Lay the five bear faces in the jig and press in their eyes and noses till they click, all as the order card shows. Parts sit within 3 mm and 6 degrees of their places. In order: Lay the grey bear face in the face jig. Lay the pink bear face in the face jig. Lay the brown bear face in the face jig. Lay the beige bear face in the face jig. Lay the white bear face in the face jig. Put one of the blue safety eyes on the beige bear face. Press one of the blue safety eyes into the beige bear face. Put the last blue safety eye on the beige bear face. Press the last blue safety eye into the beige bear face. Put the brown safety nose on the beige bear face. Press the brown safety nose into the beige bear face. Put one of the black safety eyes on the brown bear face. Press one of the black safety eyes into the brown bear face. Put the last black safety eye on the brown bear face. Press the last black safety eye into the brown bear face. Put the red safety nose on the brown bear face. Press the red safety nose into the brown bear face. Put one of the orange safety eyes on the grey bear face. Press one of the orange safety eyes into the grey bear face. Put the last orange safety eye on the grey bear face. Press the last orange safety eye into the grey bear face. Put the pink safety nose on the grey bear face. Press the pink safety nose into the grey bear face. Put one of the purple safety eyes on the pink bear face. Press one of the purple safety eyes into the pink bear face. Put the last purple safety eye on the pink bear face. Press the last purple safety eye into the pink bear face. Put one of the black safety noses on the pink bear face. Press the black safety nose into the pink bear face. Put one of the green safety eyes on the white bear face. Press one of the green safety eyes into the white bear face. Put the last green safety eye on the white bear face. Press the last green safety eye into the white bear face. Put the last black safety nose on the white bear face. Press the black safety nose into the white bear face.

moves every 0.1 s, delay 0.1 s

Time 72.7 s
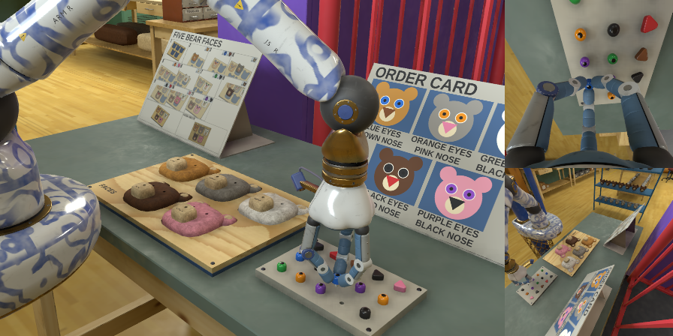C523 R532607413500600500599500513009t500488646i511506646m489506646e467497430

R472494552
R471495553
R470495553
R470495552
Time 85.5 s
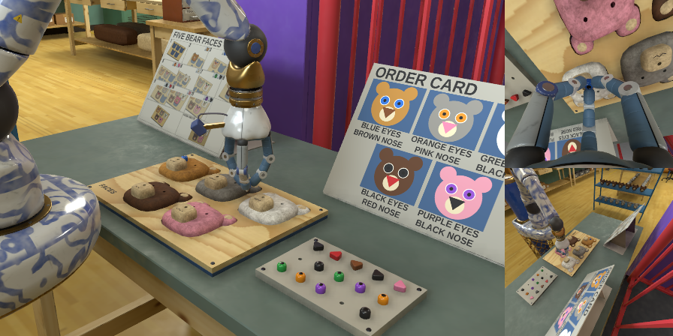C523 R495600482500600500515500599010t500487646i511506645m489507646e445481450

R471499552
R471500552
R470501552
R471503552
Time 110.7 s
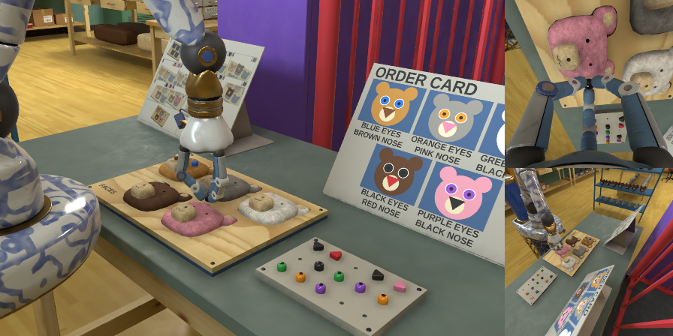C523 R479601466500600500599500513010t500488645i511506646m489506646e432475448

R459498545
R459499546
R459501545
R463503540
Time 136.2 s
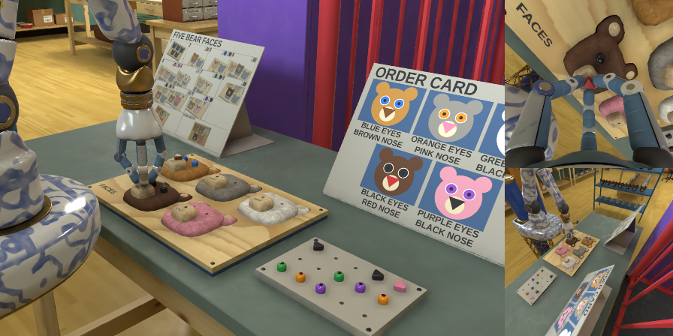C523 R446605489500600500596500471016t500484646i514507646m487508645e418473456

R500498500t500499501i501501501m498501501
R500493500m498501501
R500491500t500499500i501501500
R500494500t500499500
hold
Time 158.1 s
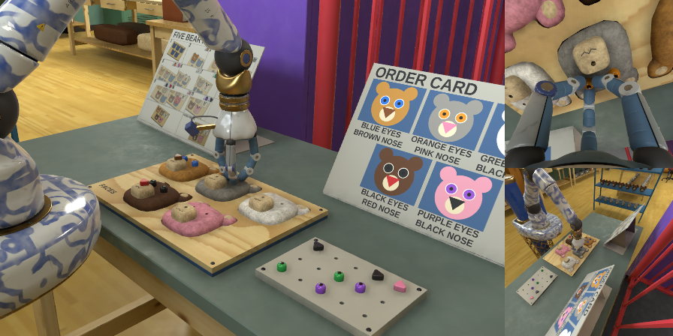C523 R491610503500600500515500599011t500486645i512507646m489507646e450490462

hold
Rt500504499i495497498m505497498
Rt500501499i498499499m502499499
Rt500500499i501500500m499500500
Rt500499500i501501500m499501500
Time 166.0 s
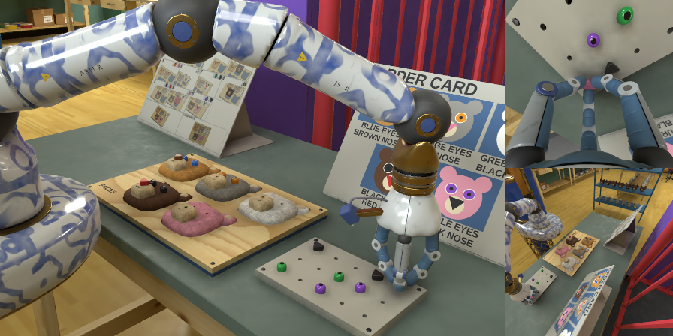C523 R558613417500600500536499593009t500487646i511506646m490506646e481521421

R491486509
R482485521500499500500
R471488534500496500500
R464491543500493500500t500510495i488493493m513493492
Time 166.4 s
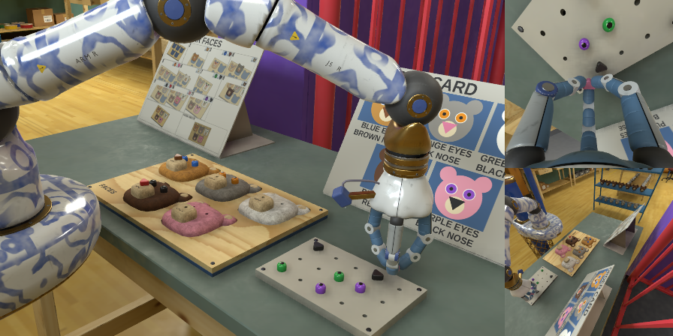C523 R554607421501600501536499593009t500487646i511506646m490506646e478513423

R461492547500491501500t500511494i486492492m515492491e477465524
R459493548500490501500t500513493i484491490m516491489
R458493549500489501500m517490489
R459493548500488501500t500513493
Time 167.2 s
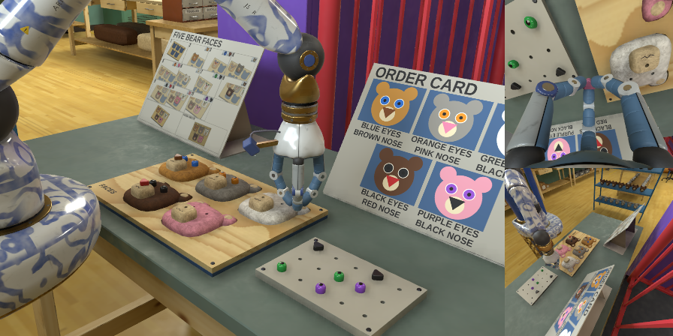C523 R519601461501600500506500600009t500487646i511506645m490506646e457488440

R459497549500488501500t500512494i485492491m515491491
R459498549500488501500t500513493i483491489m517490489
R459499549501489501500t500511494i486493491m514492491
R461500546501490501500t500509496i489494494m511493493
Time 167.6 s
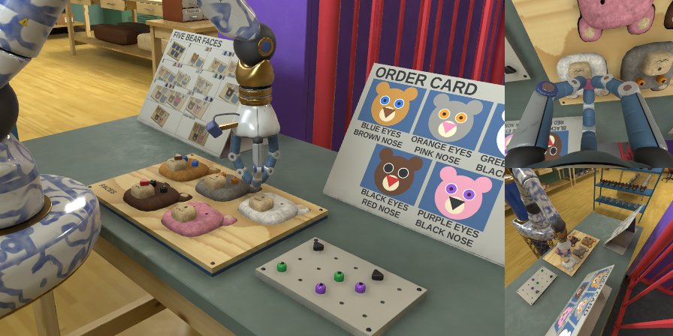C523 R500600481501600500487501599009t500487646i511506645m490506646e448483448

R465499542500491501500i488494493m513493492
R472500533500493501500i489494494m512493493
R482503521500495501500
R492503510
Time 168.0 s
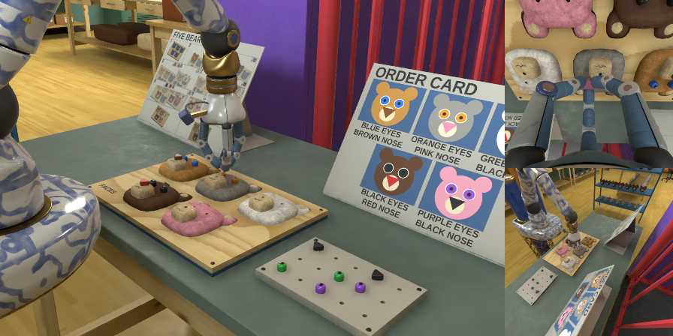C523 R485600499500600500474500597009t500487646i511506645m490506646e443482455

R498501504
R499500501501500500500
hold
hold
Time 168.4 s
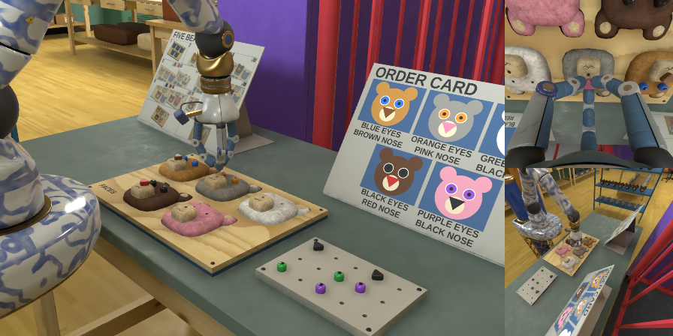C523 R482601501500600500472500596009t500487646i511506646m490506646e443482456

R500501499t500508496i491495495m510495494
R499503498t500506497i492496496m508496496
R498504497t500505498i494497497m507496497
R499504498m506496497
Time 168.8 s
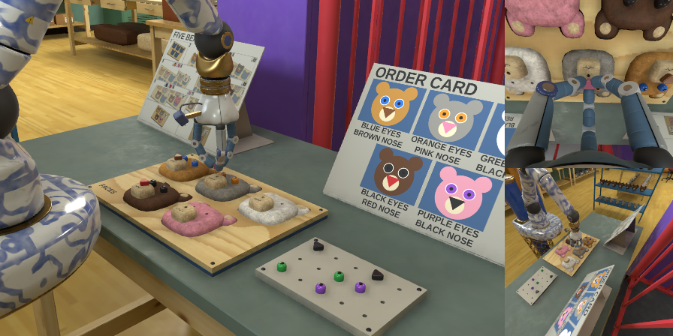C523 R482601501500600500472500596010t500487646i511506646m489506646e443483456

R500505499t500504498i495498498m506497497
R500505500
R500505500
R500505500m505497497
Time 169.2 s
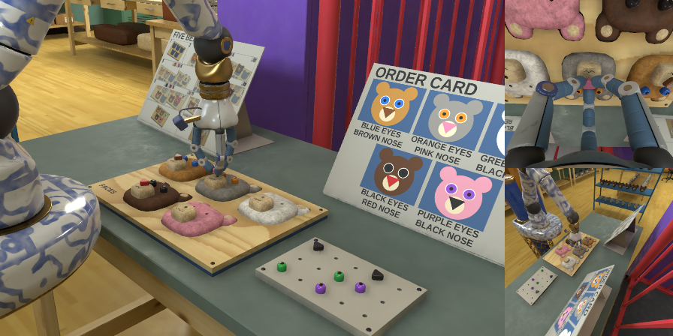C523 R482603501500600500472500596010t500487646i512506646m489506646e444483457

R500505500
hold
Rt500503498
hold
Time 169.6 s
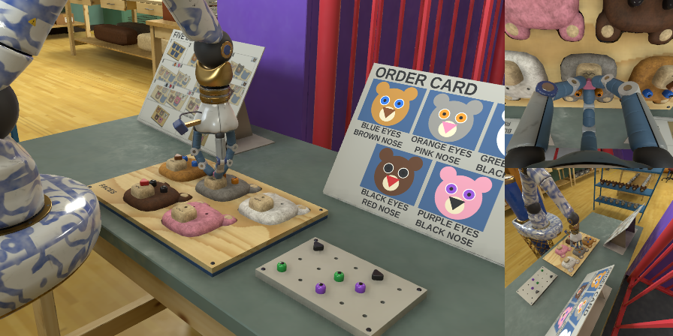C523 R482605501500600500472500596010t500487646i512507646m489506646e445484457

hold
Rt500502499i497498498m503498498
Rt500501500i499500500m501500500
Rt500499500i501501500m500501500
Rt500499500i501501500m499501500
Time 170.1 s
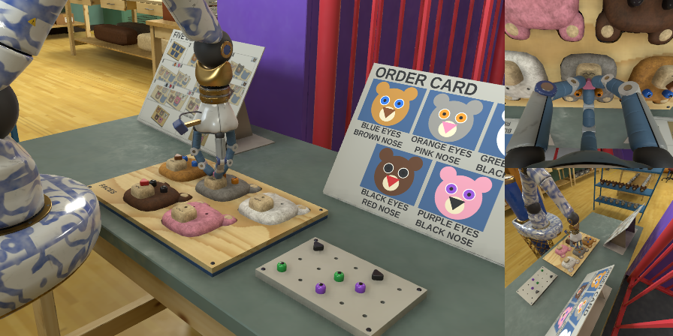C523 R482605501500600500472500596011t500486646i512506646m488506646e445484457

Rt500498500i502501500m498501500
Rt500498500i502501500
hold
Rt500499500i502501500m498501500
R500498500t500499500
R500493500m498501500
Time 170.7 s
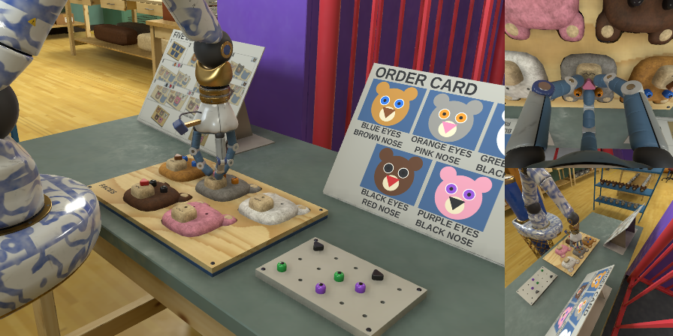C523 R482605501500600500472500596018t500483646i515508646m486508646e445484457

R500490500
hold
hold
R500500500
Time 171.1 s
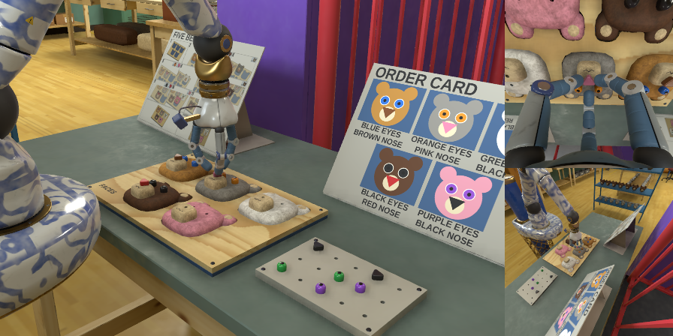C523 R482603501500600500472500596020t500482646i515509646m484509646e444483456

hold
Rt500503500i497499500m503498500
Rt500504500i496498500m504498500
R500501500m504498500
Rt500504500i496498500m504498500
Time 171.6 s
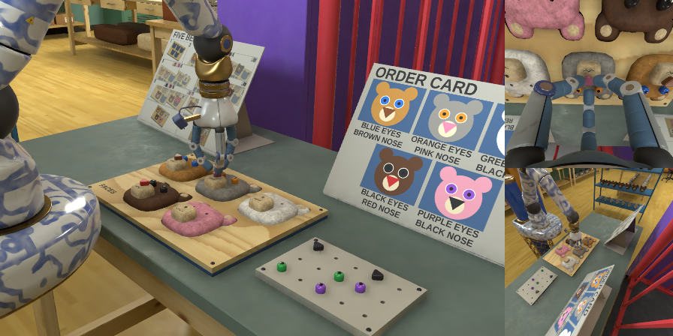C523 R482603501500600500472500596014t500485646i513508646m487508646e444483456

R500502500t500504500i496498500m504498500
R500503500i496498500m504498500
R500505500t500504500i496498500m504497500
R500508500t500504500i501500500m500499500
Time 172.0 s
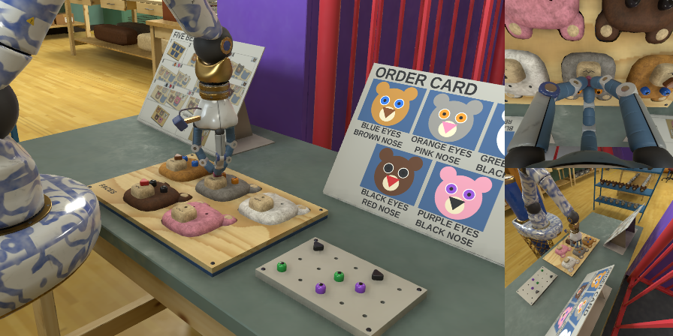C523 R482603501500600500472500596006t500489646i509506647m491505647e444483457

R500510500i501500500m499500500
Rt500505500
hold
R500509501t500501500i500499500m501498500
Rt500504497i493495496m507494496
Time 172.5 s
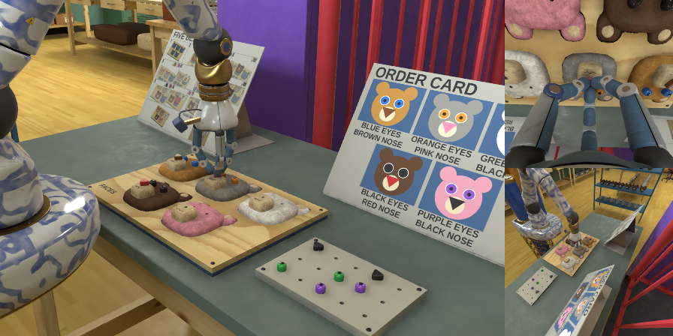C523 R482604500500600500472500596004t500492646i509507646m491507646e444483457

R500507501i494495496m507494496
R500499501t500500499i498497498m502497498
R500492499t500494501i503500500m497501500
R503488493500501500500t500490501i507503501m493503501
R508488484500504500500m493504501
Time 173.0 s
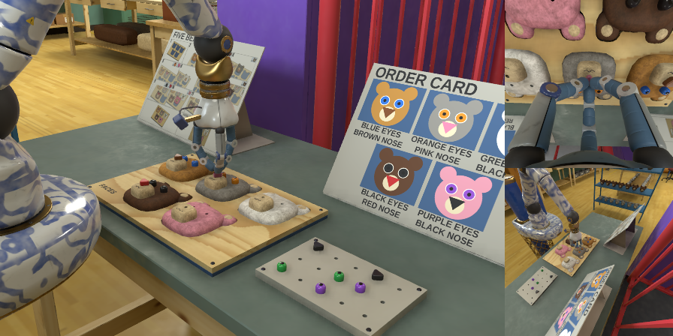C523 R483601499500600500473500596009t500487646i511506645m489506646e443482455

R515494470500512500500
R522500458500520500500
R527503448500526500500
R529504443500530500500
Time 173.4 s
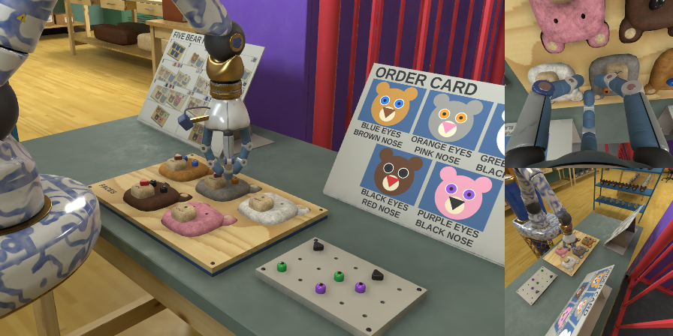C523 R490600486500600500493500600018t500483646i515508646m485509646e443481451

R529504441500533500500
R529504442499534500500
R529505441499537500500
R529505442500537500500
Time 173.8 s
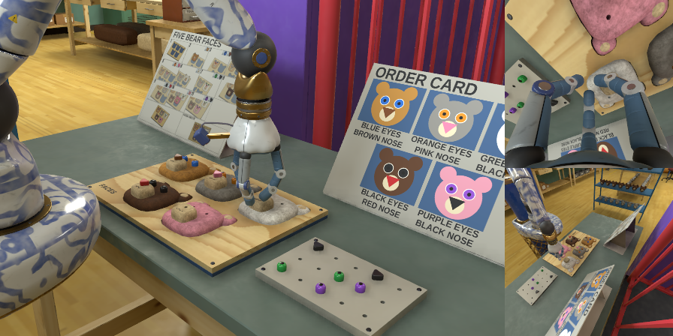C523 R503602461500600500542500591019t500483646i515508646m485509646e448481443

R529505442500537499500
R529504442499536499500
R529504442499535500500
R527504446500532500500
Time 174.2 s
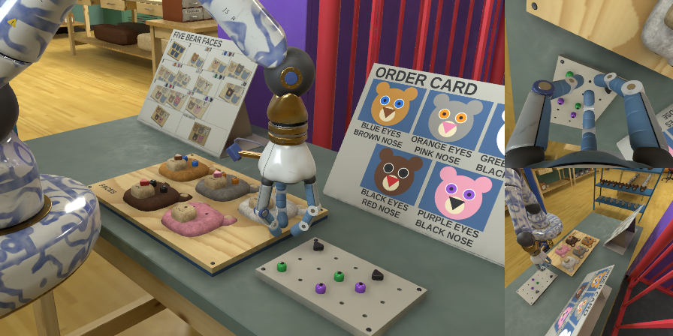C523 R516604436500600500583500555019t500483646i515508646m485509646e455486437

R523504453500528499500
R519503462499524499500
R513502474499516499500
R508502485499510499500
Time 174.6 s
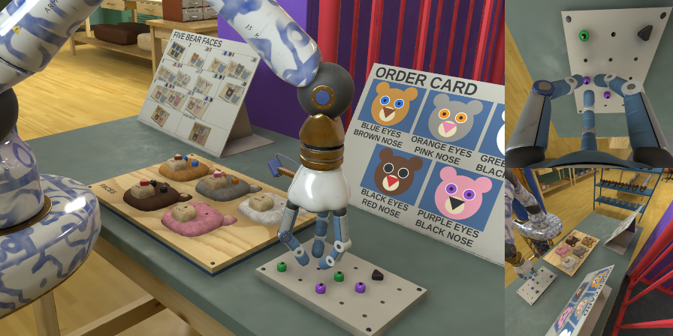C523 R526606418499600500598500519019t500483646i515508646m485509646e463492431

R503500494
R500500499
hold
hold
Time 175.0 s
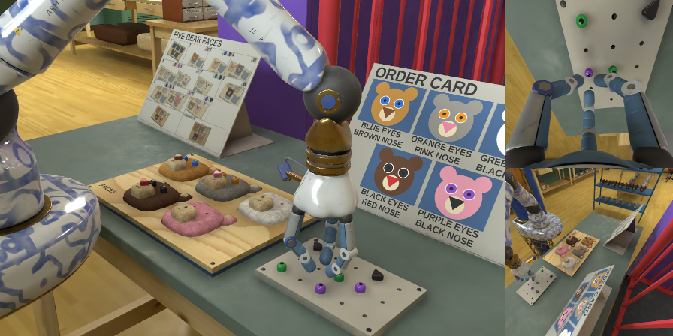C523 R527606415500600500599500513019t500483646i515508646m485509646e464494430

R500504500
R500509500
R500516500
R501520500
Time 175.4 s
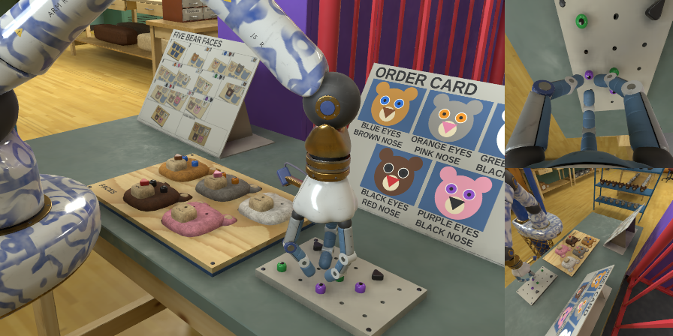C523 R527609415500600500599500513019t500483646i515508646m485509646e465495430

R500518500
R500511500
R499505500
R500502500
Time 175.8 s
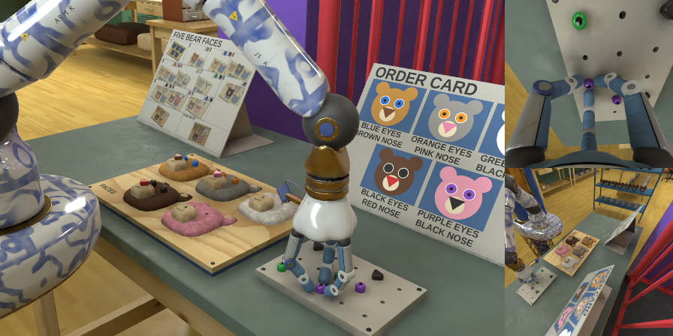C523 R527615415500600500599500513019t500483646i515508646m485509646e468498430

hold
Rt500499501
Rt500502501i499500501m502499501
Rt500504500i497498500m504498500
Rt500505500i496498500m504497500
Rt500505500i496498500m505497500
Rt500502499i497499498m503498498
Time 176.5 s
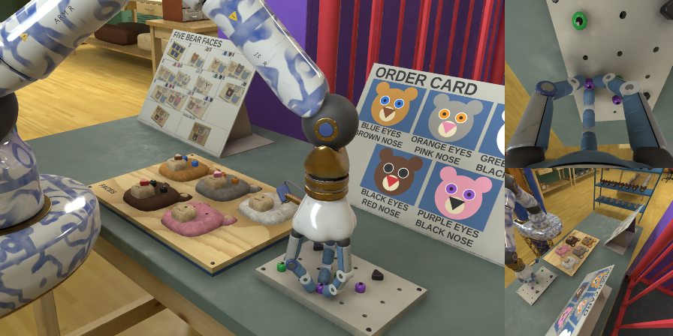C523 R527615415500600500599500513013t500486647i513507646m487508647e468498430

Rt500507496i490494494m510494494
Rt500513492i483490489m517490488
Rt500514492i482490489m518490488
hold
R500499500m517490489
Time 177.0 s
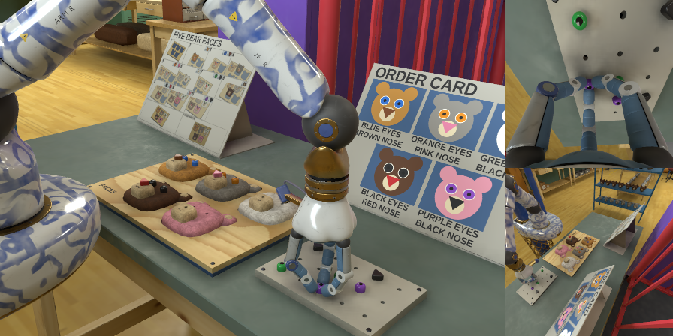C523 R527615415500600500599500513010t500488646i512506646m489507646e468498430

R500497500
R500495500
R500493500
R500491500
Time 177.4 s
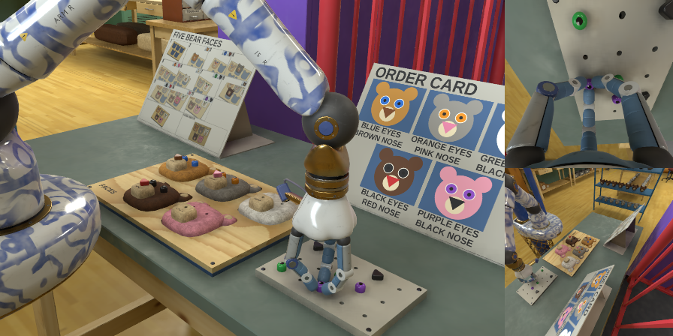C523 R527614415500600500599500513009t500488645i512507646m489506646e467497430

R499489501
R494489507
R487490515
R476491527
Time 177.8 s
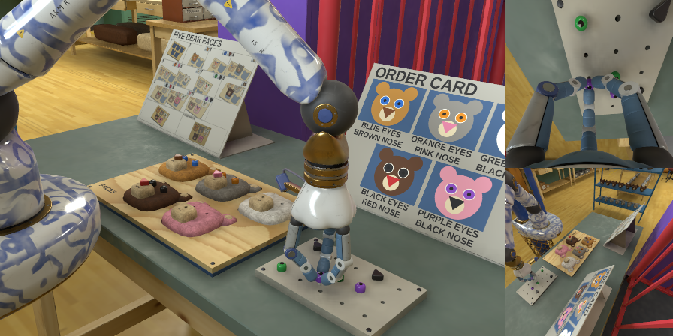C523 R526610416500600500599500513009t500488645i512507646m489506646e465495431

R467491536
R462492542
R461493545
R460495545501500501500
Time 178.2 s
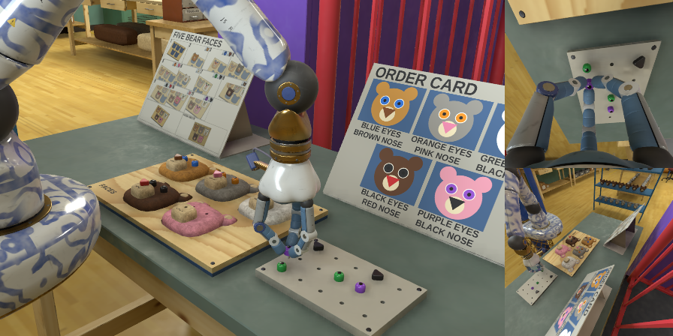C523 R513606430501600499599499513009t500488645i512507646m489506646e455486438

R460495545
R459495545
R460495545
R460495546
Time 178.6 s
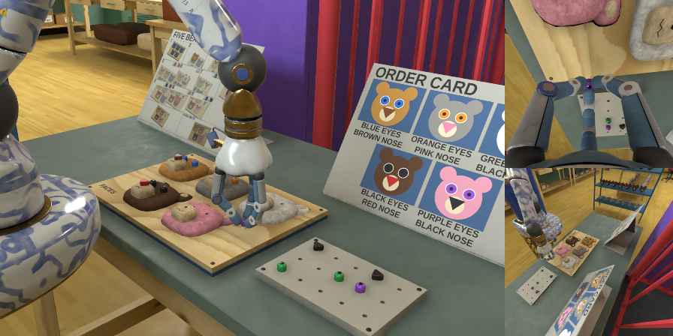C523 R496604449501600500599499513009t500488645i512507646m489506646e443479445

R461495544
R463497540
R469500535
R481506522
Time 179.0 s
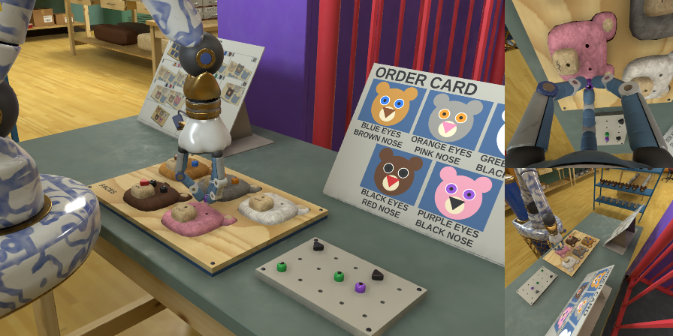C523 R478602467501600499599499513009t500488645i512507646m489506646e432475450

R491509510
R497507503
hold
hold
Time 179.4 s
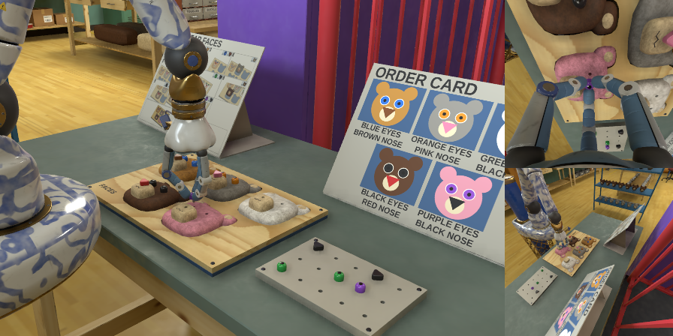C523 R473605473500600500599500513009t500488645i512507646m489506646e431475453

hold
R500500501t500510495i486492492m515493492
R500502502t500508496i488493493m512494493
R500504503t500507496i489494494m511494494
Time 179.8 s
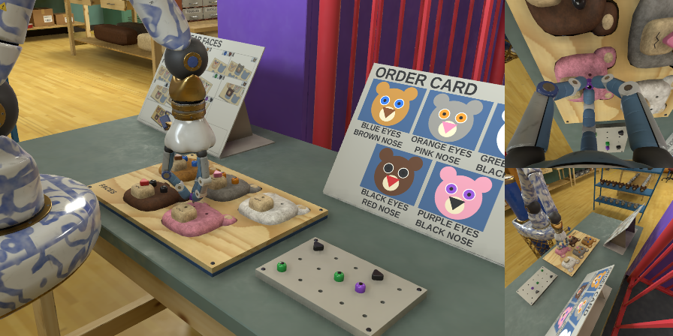C523 R473605474500600500599500513010t500488646i512507646m489507646e431476453

R500505502t500507497i490494495m510495495
R500505501t500506497i491495495m509496495
R500505500i492495495
R500504500m508496496
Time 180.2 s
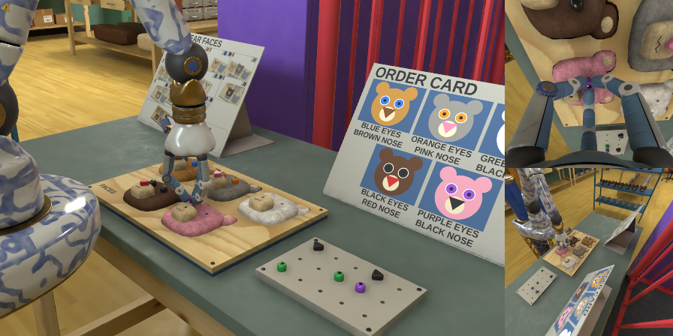C523 R473608474500600500599500513011t500487646i512506646m489507646e433477454

R500504500t500506497
R500504500i492496496
R500503500m507496496
hold
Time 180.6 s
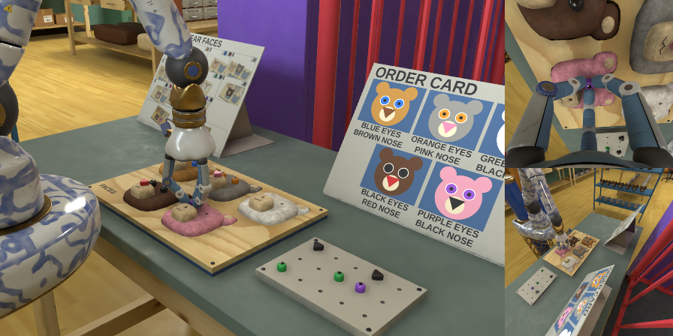C523 R473609474500600500599500513011t500487646i512506646m489507646e434477455

hold
Rt500505498
R500500500t500504498i495497497m506497497
Rt500501499i498499499m502499499
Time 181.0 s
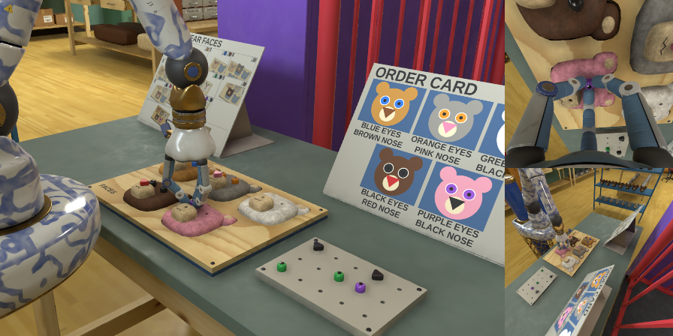C523 R473609474500600500599500513011t500487646i512507646m488507646e434478455

Rt500499500i501500500m499500500
Rt500499500i501501500m499501500
Rt500498500i501501500m498501500
Ri502501500m498501500
Ri501501500
